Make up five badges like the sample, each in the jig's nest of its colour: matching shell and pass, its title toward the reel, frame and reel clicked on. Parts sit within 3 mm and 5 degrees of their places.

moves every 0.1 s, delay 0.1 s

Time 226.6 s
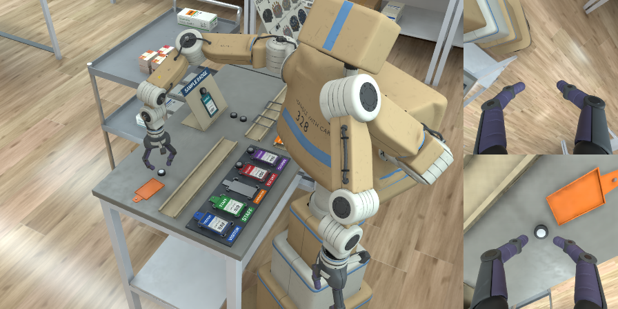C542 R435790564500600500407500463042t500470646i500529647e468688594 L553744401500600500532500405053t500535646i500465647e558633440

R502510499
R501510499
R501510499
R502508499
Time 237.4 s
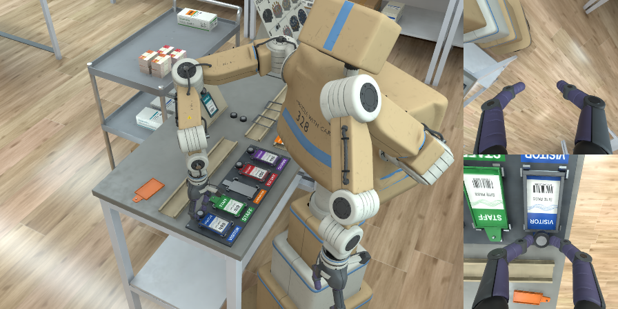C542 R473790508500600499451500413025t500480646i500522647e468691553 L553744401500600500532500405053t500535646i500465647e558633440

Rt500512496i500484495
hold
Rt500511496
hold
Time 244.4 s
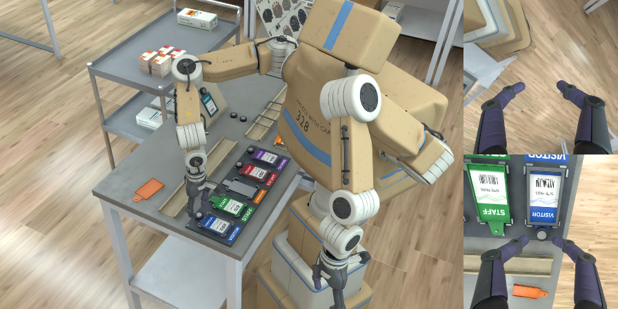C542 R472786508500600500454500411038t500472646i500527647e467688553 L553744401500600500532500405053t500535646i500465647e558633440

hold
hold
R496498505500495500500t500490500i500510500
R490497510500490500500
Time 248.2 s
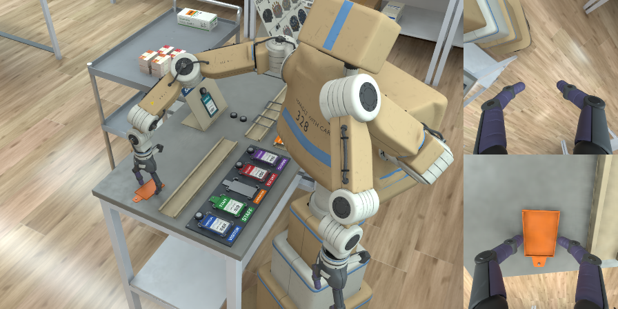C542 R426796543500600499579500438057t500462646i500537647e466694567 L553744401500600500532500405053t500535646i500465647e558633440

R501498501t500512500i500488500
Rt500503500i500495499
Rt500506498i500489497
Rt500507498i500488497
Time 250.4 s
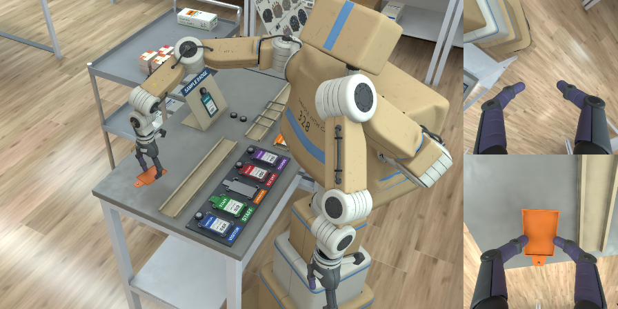C542 R430783550500600499575500434040t500471646i500528646e471685576 L548744401500600500527500404053t500535646i500465647e556633439

B494527430
B494529426
B495527430
B495525437
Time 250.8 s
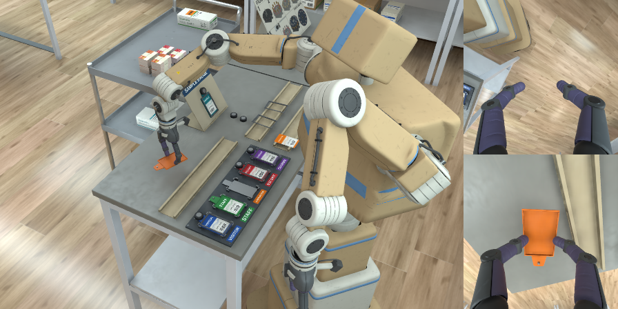C542 R447783569500600499561500421040t500471646i500528646e492685588 L534744400500600500508500400053t500535646i500465647e549633437

B495520449
B497514463
B498508480
hold
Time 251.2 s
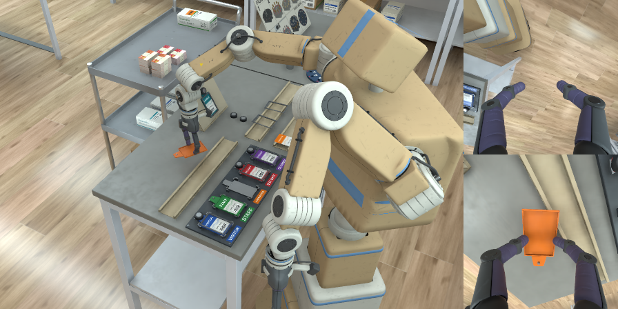C542 R463783582499600500548500412040t500471646i500528646e510685593 L523744402500600500492500400053t500535646i500465647e543633436

hold
hold
hold
hold
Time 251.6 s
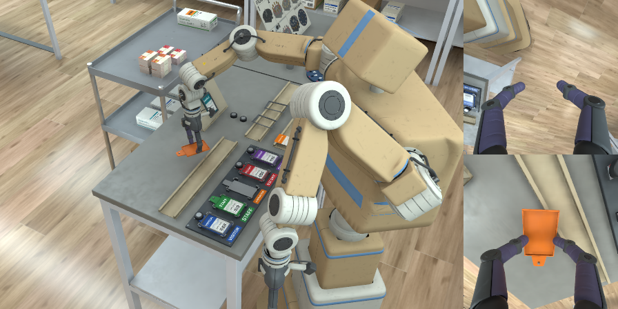C542 R464783583500600499547500412040t500471646i500528646e512685594 L522744402500600500491500400053t500535646i500465647e543633436

R508498493500504500500
R515498486500509500500
R524498477500514500500
R531498469500519500500
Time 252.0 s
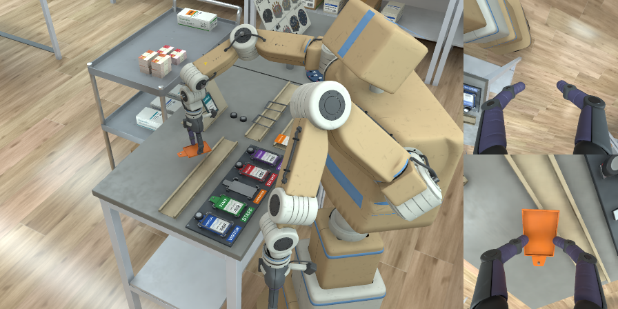C542 R467783581499600500542500409040t500471646i500528646e512685595 L522744402500600500491500400053t500535646i500465647e543633435

R538498463500524500500
R541498460500526500500
R543499458500527499500
R543499457500528499500e495506490
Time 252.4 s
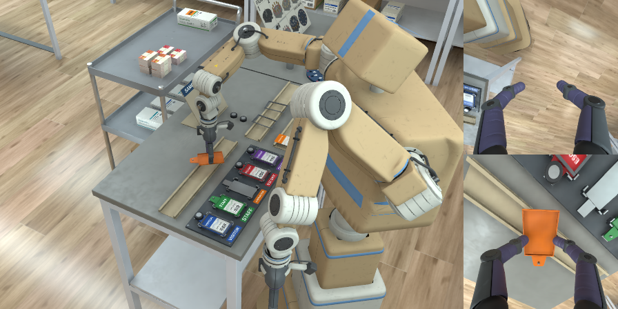C542 R481783567498600500512500401040t500471646i500528646e515686600 L523744402500600500491500400053t500535646i500465647e543633435

R544501457499528499500e492508484
R541502459499527499500
R538506463500525499500
R530508470500521500500
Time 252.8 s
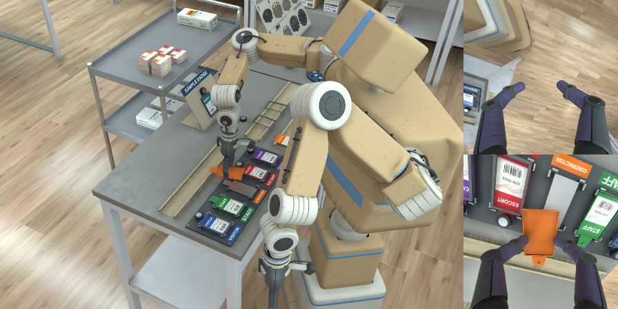C542 R498784550499600500473500404040t500471646i500528646e512689595 L523744402500600500491500400053t500535646i500465647e543633435

R521512481500515500500
R510512491500508500500
R505508497
hold
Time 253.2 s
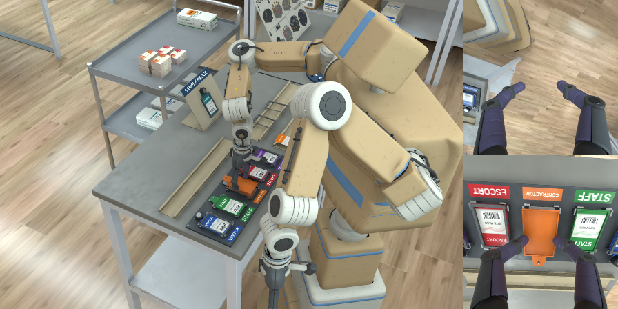C542 R507789541499600501452500412040t500471646i500528646e510695588 L523744402500600500491500400053t500535646i500465647e543633436

R501498500499500500500
hold
hold
R501499500
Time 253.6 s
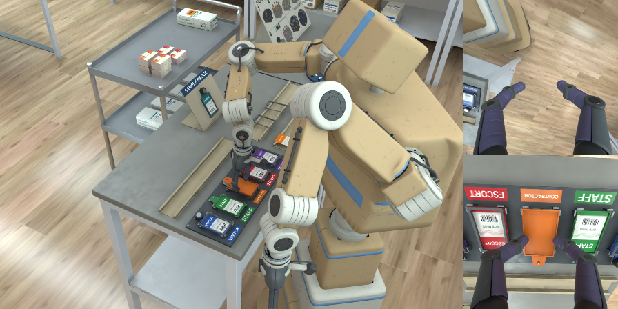C542 R507789541499600500452500412040t500471646i500528646e510696588 L523744402500600500491500400053t500535646i500465647e543633436

hold
R501499501
R501499501
hold
R501499500
R501499500
hold
R501501500
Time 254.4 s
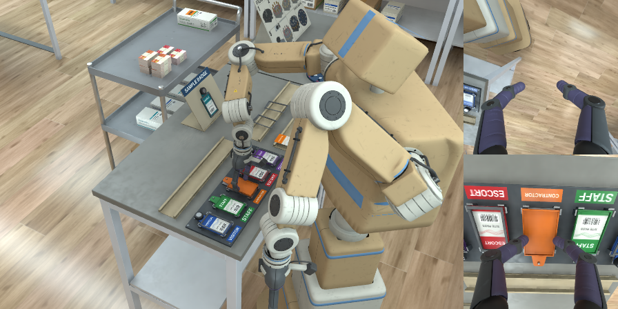C542 R507790541499600500452500412040t500471646i500528646e511696588 L523744402500600500491500400053t500535646i500465647e543633435

R501505499
R501506499500499500500
hold
hold
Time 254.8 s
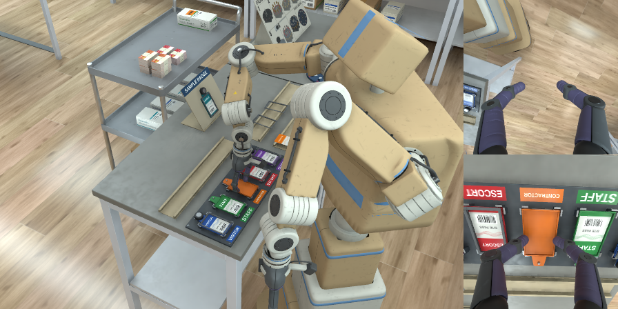C542 R507792541499600500452500412040t500471646i500528646e511697588 L523744402500600500491500400053t500535646i500465647e543633435

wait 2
R501499500t500515496i500477493
R501500500t500510497i500484495
Rt500501499i500496499
R501498500t500494500i500506500
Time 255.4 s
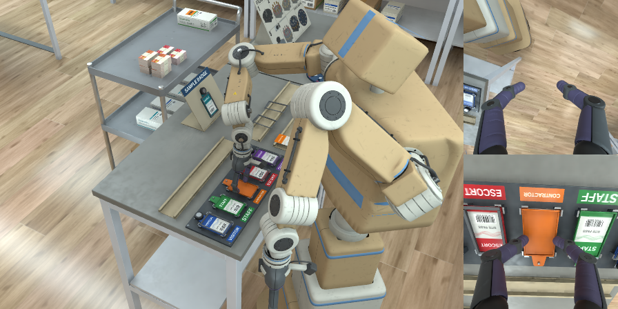C542 R507792541499600500453500412040t500471646i500528647e511697588 L523744402500600500491500400053t500535646i500465647e543633435

R501497500t500493500i500507500
R501495500i500508500
R501490499i500504500
R501485499i500501500
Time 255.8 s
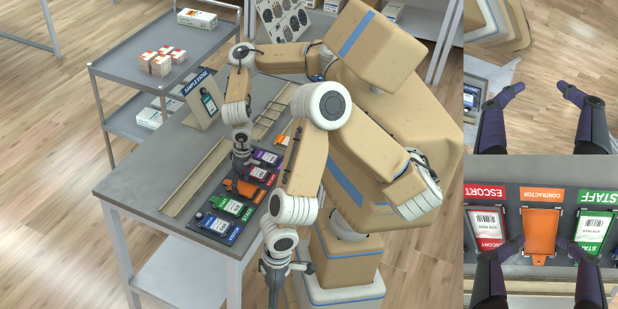C542 R507791541499600500453500412052t500465646i500534646e511697588 L523744402500600500491500400053t500535646i500465647e543633435

R501484500e497486498
R501486500e497486498
Re498492498
R502496500
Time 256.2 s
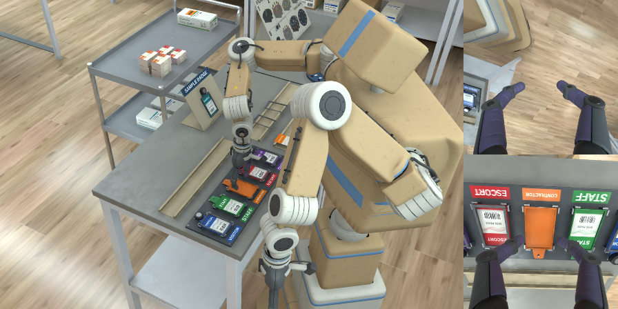C542 R507786541499600500453500412054t500464646i500535646e510692588 L523744402500600500491500400053t500535646i500465647e543633435

hold
hold
R506497507500500499500t500504500i500496500
R512496516500500498500i500494500
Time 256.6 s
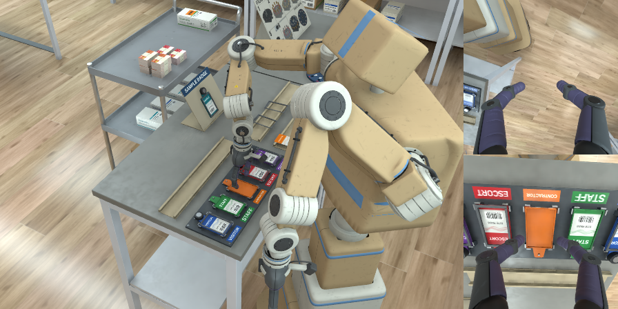C542 R507785541499600500453500412054t500464646i500535646e510691589 L523744402500600500491500400053t500535646i500465647e543633435

R520495529499500497500i500497500
R527495539498500496500t500505500i500492499
R532495547497500495500t500500501i500501500
R534497550497499495500t500499500i500501500
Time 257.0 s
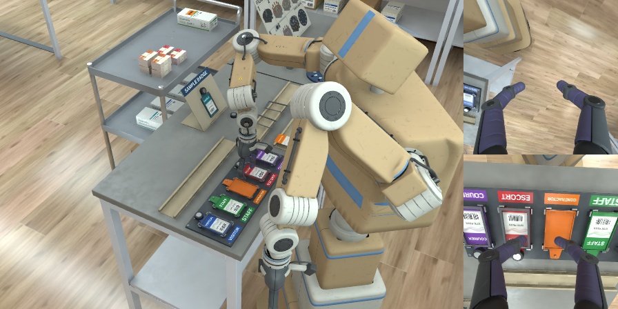C542 R514784552503600499453500412044t500469646i500530646e515691600 L523744402500600500491500400053t500535646i500465647e543633435

R535498551497499494500t500498500
R535499551497499494500
R535499551498500494500
R536499552498500494500
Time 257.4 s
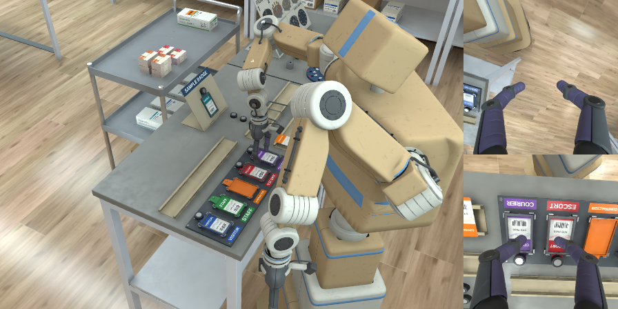C542 R528783573510599494454500411046t500468646i500531646e535689622 L523744402500600500491500400053t500535646i500465647e543633435

R536499551497500495500
R535500550497499495500
R533501547498499495500
R528503539499499495500
